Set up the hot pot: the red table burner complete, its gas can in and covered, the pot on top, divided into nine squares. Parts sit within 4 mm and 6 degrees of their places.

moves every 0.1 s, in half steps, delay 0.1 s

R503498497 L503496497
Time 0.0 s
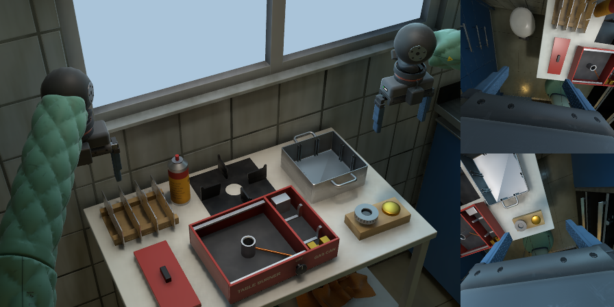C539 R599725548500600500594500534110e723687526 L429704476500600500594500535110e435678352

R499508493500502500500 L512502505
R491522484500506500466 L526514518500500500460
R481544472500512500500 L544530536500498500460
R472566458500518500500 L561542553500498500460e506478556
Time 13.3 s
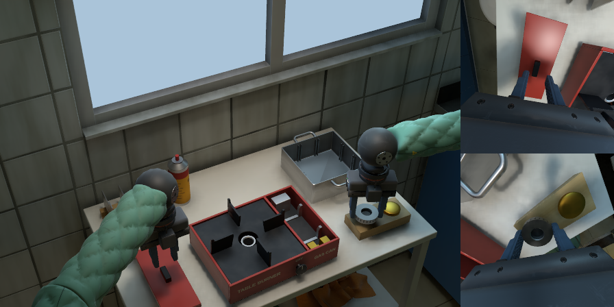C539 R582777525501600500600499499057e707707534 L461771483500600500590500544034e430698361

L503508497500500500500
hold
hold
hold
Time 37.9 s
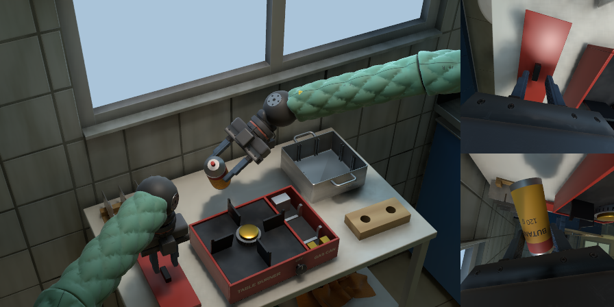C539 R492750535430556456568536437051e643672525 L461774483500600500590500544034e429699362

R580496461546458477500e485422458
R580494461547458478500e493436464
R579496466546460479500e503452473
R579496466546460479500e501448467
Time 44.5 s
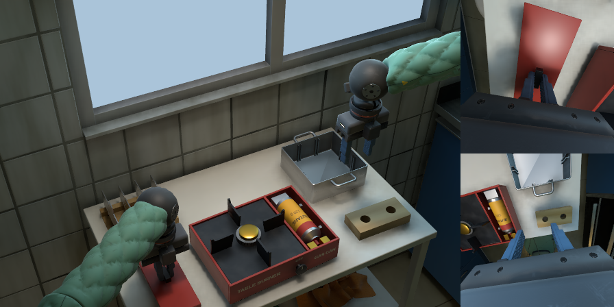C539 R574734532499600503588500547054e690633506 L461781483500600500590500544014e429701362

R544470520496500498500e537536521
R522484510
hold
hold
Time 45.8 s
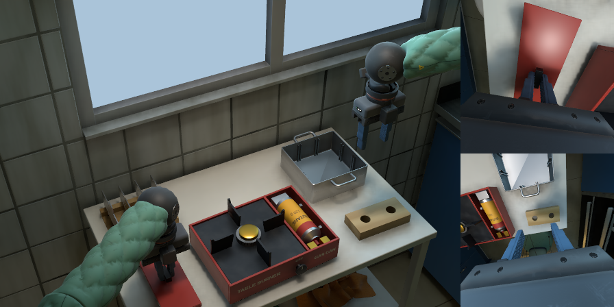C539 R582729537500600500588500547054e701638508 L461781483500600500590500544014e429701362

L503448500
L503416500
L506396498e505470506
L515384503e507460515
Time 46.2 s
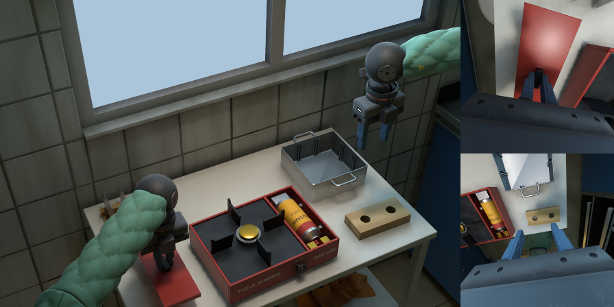C539 R582729537500600500588500547054e701638508 L461770483500600500590500544014e429700361

L530390511
L555408524
L578430533
L596454538e517452581
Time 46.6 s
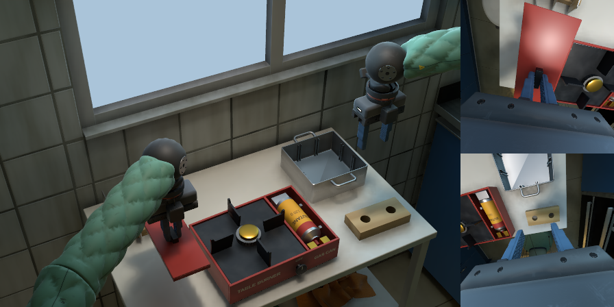C539 R582729536500600500588500547054e701638508 L469750486500600500590500544014e431692364

L605476542500498500500e520454588
L606488543e524460595
L607492542e527466596
L607492542e531464597
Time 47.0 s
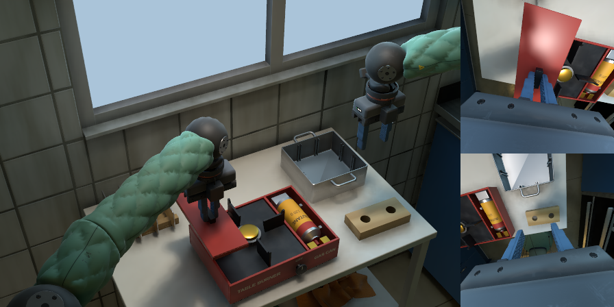C539 R582729537500600500588500547054e701638508 L490745495500600500589500545014e434683379

L607492542e535466599
L609492544500498500500e538470602
L606494543e542474601
L607494545e548474601
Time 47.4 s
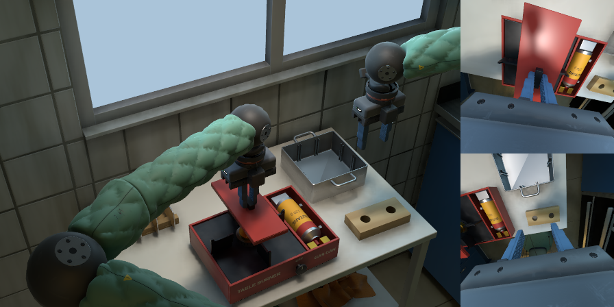C539 R582729537500600500588500547054e701638508 L511745505500600499589501546014e441675398

L606496543e551478599
L603508540502498499500e551486596
L596524538e550498595
L572548528e539512580
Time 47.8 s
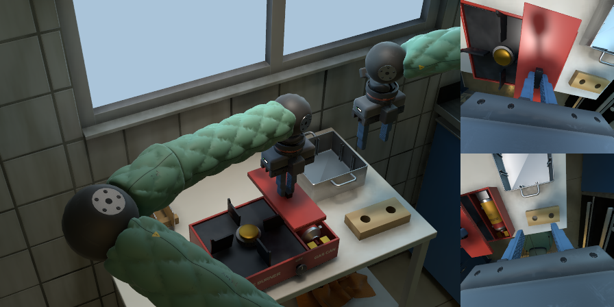C539 R582729537500600500588500547054e701638508 L533746514500600500589500546014e451669417

L547564518
L522564507
L508552501
L502526499
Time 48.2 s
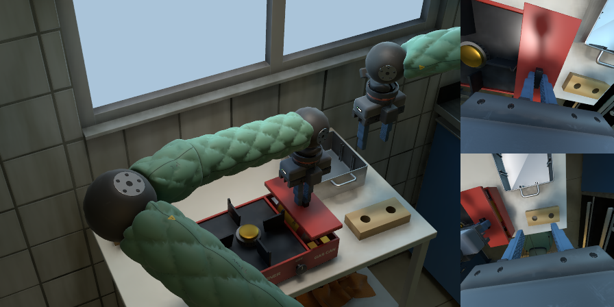C539 R582729537500600500588500547054e701638508 L541759518500600500589500546014e456672428

L500506497
L502496499
hold
hold
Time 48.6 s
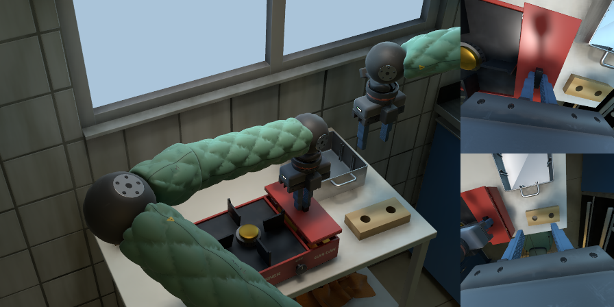C539 R582729536500600500588500547054e701638508 L541761518500600500589500546014e456674429

hold
L500498497
L499498496
hold
hold
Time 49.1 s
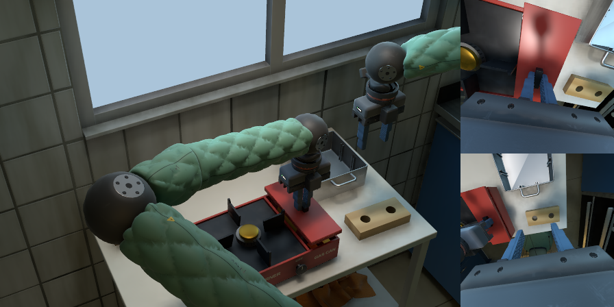C539 R582729537500600500588500547054e701638508 L541761517500600500589500546014e456674429

hold
L500498500
L499502498
L497506497
L499508496
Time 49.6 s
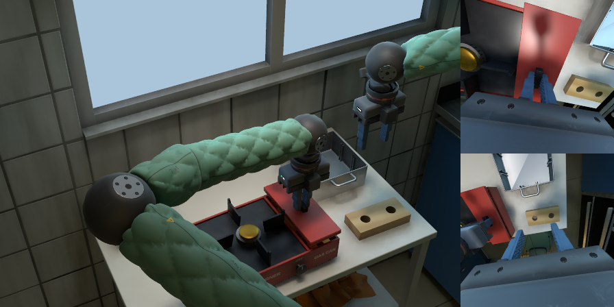C539 R582729537500600500588500547054e701638508 L541762518500600500589500546014e456675429

L500508497
L500506497
L502506499
L502506499
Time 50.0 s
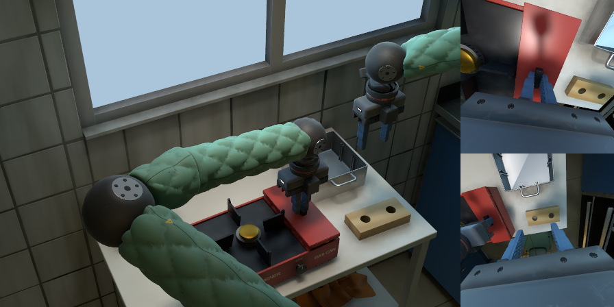C539 R582729537500600500588500547054e701638508 L540764517500600500589500546014e455676429

L502506499501500502517
hold
hold
hold
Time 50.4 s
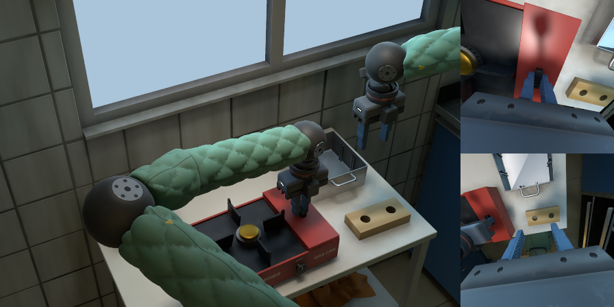C539 R582729537500600500588500547054e701638508 L540766517500600500589500546023e455677429

hold
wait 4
R490508506 L502478499
R473520518500500500472 L499456498
R454534532500502500500 L484436503
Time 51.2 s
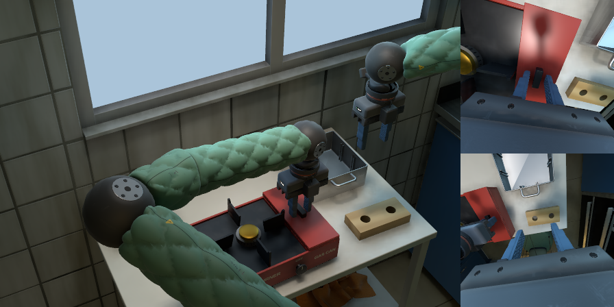C539 R581730537500600500588500547054e700638508 L540764517500600500589500546031e455676429

R439546542e419536538 L465432509500500500492e494486481
R431552549500502500500e409540539 L438450517e488496476
R430554550e406548538 L413472522500502500500e481512474
R431552549501502502500e411554537 L400492525e478524477
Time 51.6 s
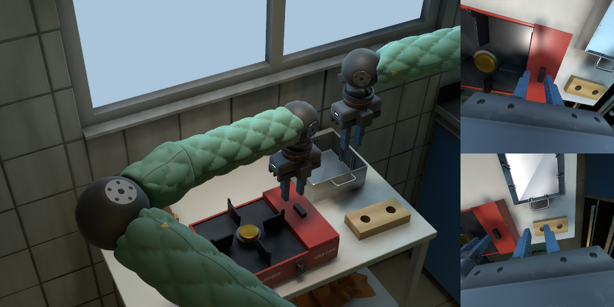C539 R569739545500600500589500546026e686643514 L533753519500600501589500546024e453673424

R430554547501502502500e409558536 L396498529e480528480
R431552549501502502500e408560531 L397500528e483526486
R431554549501502502500 L396500529500502500500e485526489
R440554544 L399498529
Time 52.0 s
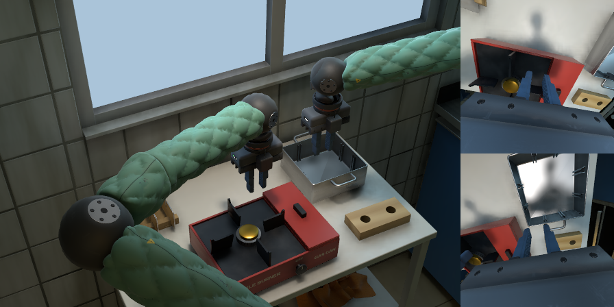C539 R554751556500600499590500544026e669653520 L511752525500600500589500546023e448677417

R449560539501502502500 L396498529
R470552523 L397498528500502503500
R488542510 L396498529e495520504
R498518501 L400500528501502502500e499518511
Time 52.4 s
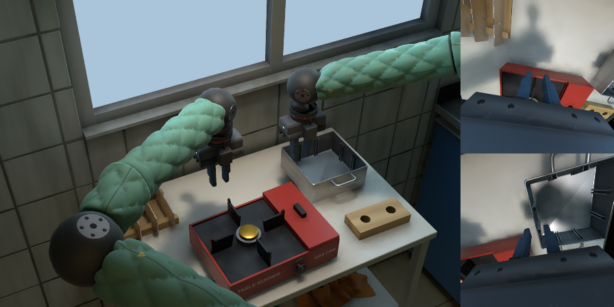C539 R543763564500600499590500543026e657663524 L489753531501600500590500544023e445681413

R503506497 L400498528e500520516
L397506528e501526520
L402516527e504528526
L422538522501502502500e505532530
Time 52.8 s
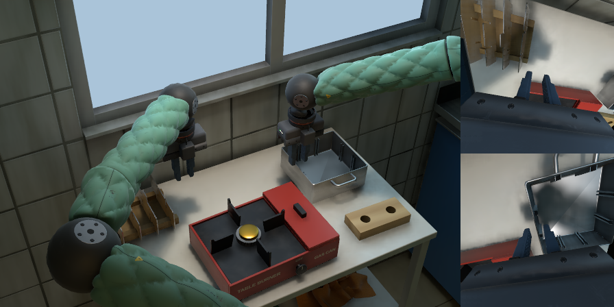C539 R543766564499600500590501543026e656664524 L468754537500600500590500544023e444684413

R503496500 L445556516
L472556508
L491546502
L502522499
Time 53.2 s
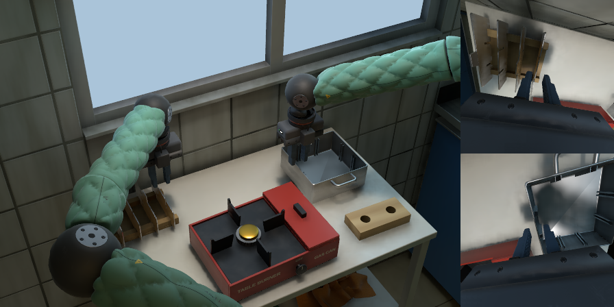C539 R543766564499600500590501543026e656664524 L455764541500600500590500543023e443689415

hold
hold
hold
hold
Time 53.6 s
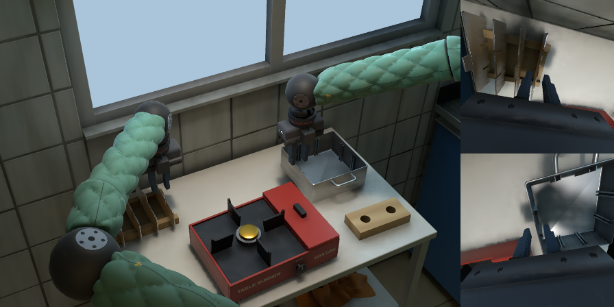C539 R543766564499600500590501543026e656664524 L455768541500600501590500543023e443691415

hold
R500496497 L504496499
L504494499
hold
hold
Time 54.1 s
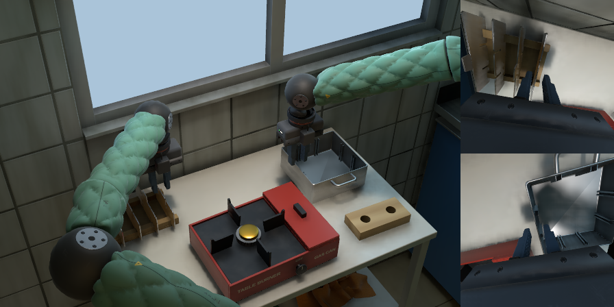C539 R542766564499600500590501543026e656664524 L455767541500600501590500543023e443691415

hold
R502512499
R502530499
R502544499e469536510
R503546500e471534509
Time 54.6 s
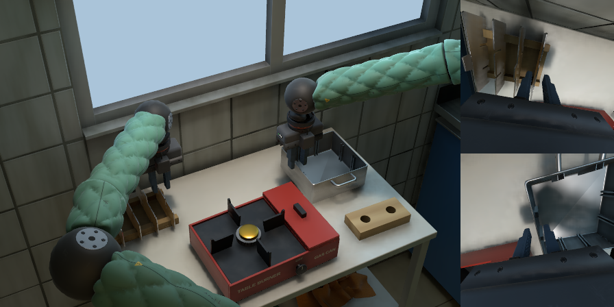C539 R542770564499600500590501543026e655666525 L455767541500600501590500543023e443691415

R502542499e472538511
R502534499e478540511
R502518499e481532508
R504504499e482524507
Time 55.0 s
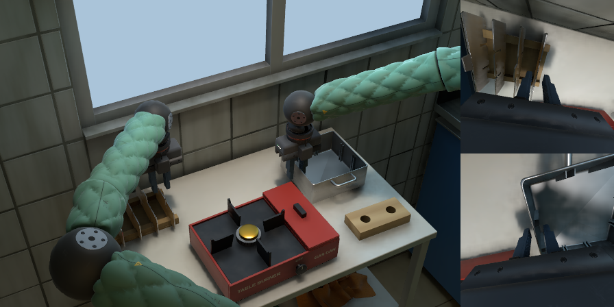C539 R542779564499600500590501543026e653670526 L455767541500600501590500543023e443691415

Re487520506
R504496499500500500474
hold
hold
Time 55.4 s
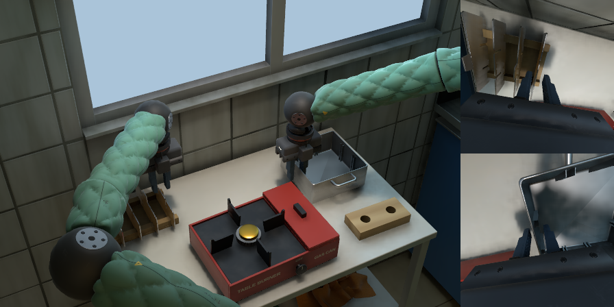C539 R542779564500600500590500543026e653670526 L455767541500600501590500543023e443691415

hold
hold
R502496499500500500500
hold
hold
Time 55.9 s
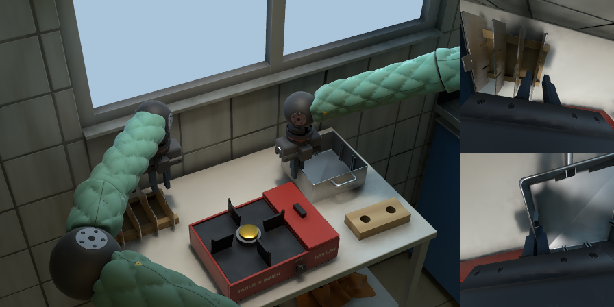C539 R542779564500600500590500543003e653670526 L455767541500600501590500543023e443691415

R502476499
R503452497
R504420499502502499500
R500394494503504497500
R491382487503510497500e482460479
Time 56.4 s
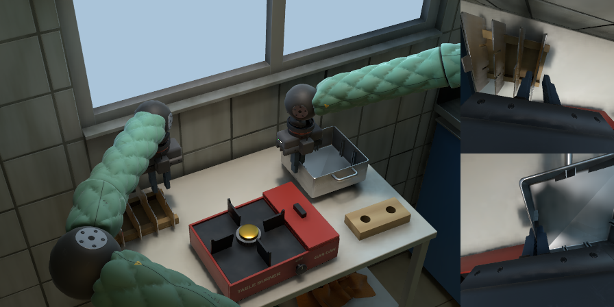C539 R542772564499600499591502542003e655667525 L455768541500600501590500543023e443691415

R479392476502520499500e467458473
R463412460500536497500e448462471
R454436450500548497500e437470470
R448460442500554497500e426474469
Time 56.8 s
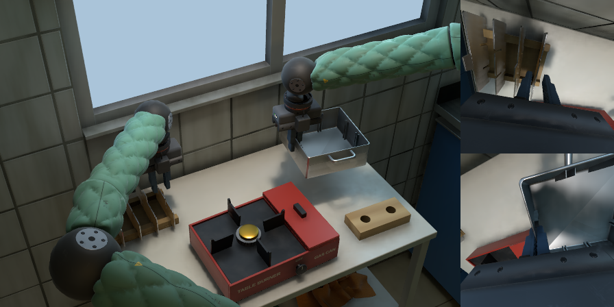C539 R538751559499600499596501528003e654655519 L455767541500600501590500543023e443691415

R446476441503556497500
R445484439502556496500
R444486438500558497500
R445488439500558497500e416492464
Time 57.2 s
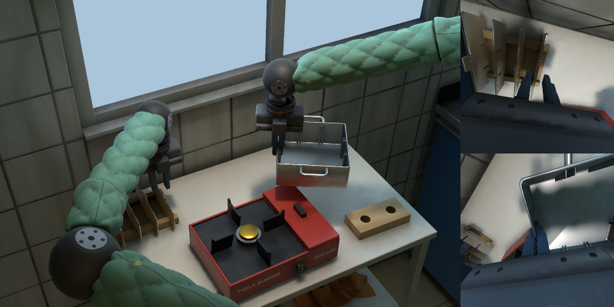C539 R526746547499600500599501487003e643647511 L455767541500600501590500543023e443691415

R445486439500558497500
R444484438500558497500e427512476
R446486441500556497500e432520482
R446486441499558498500e426514472
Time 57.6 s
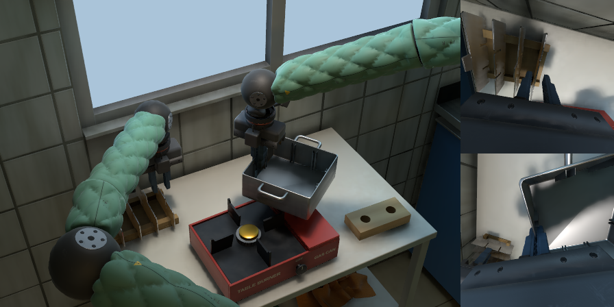C539 R514744535499600501585501447003e630642503 L455767541500600501590500543023e443691415

R446486441499556498500e430516473
R453494443499548498500e438530490
R464504455499538498500e445536497
R478518471499526498500e459546511
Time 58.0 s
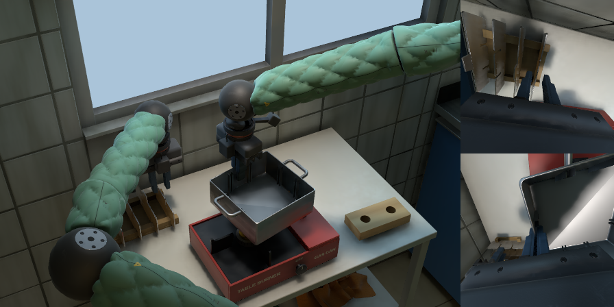C539 R502743523499600501557502418003e620641497 L455767541500600501590500543023e443691415

R492526488496512498500e475558529
R502518496e484552530
Re484536519
hold
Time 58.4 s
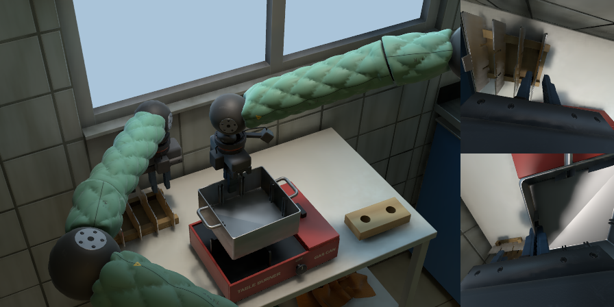C539 R499749519499600501547501412003e617646499 L455767541500600501590500543023e443691415

hold
R503492497496500498500
hold
R504496499
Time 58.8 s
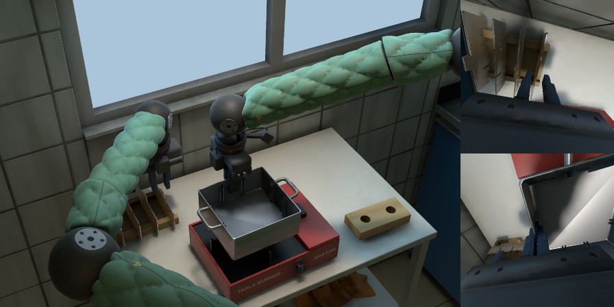C539 R499748519499600501547501412003e617646499 L455767541500600501590500543023e443691415

R504500499
R505502496
R505504496
R503504497497500497500
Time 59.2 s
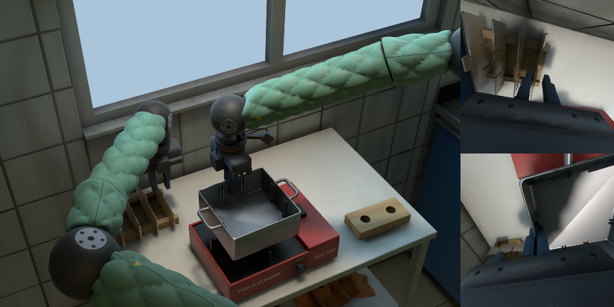C539 R499750519499600500547501412003e617647500 L455767541500600501590500543023e443691415

R504504499
R503504497
R503504497
R503504497500500500517
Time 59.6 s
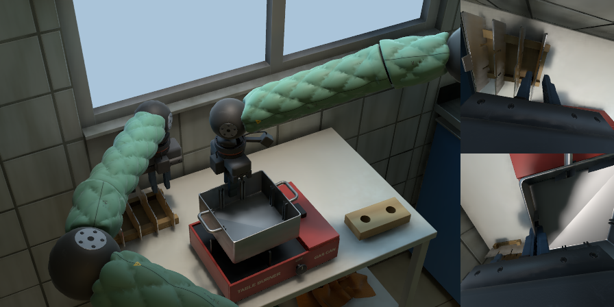C539 R499752519500600500547500412003e617648500 L455767541500600501590500543023e443691415

hold
hold
hold
hold
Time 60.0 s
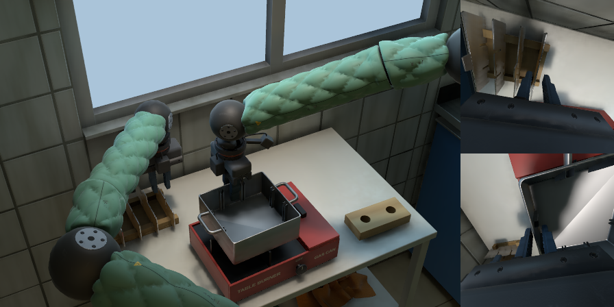C539 R499753519500600500547500412020e616649500 L455767541500600501590500543023e443691415

hold
hold
R503478497 L503510497
R504454499 L503524497498498501500
R508426501 L502536496e507520523
